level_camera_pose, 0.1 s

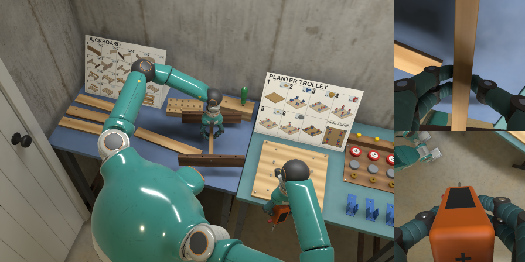R 253 1114 495, -1 100 -2, 96 2 27, 35, tips 0 -25 144, 12 27 146, -12 28 146. L 53 1381 972, -3 99 -12, 100 3 -4, 11, tips 0 17 144, 12 -11 146, -12 -11 146. Base. Camera 1483, -1 81 59, 100 1 0
R563778374499600498596502527035t500500500i500500500m500500500 L513845493497599488600503496011t500500500i500500500m500500500 B500500500

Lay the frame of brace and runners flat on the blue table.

R563778374499600498596502527020t500535482i500469488m500469489 L513848493500600497598500480000t500467481i500527485m500527485
